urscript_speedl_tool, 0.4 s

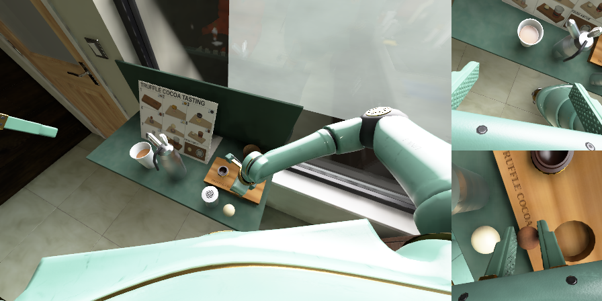R 41 584 233, -24 96 12, 48 1 88, 26. L -428 234 227, 11 90 43, 97 0 -25, 110. Base. Head -6 55. Camera 661, 0 82 57, 100 0 0

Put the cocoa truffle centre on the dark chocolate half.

speedl(in_tool([0.120, 0.084, 0.007, -0.13, 0.00, 0.44]), a=5) # right
rq_move(206) # right
speedl(in_tool([0.000, 0.000, 0.000, 0.00, 0.00, 0.00]), a=5) # left
rq_move(0) # left
set_base([0.000, 0.000, 0.000])
set_head([0.00, 0.00])
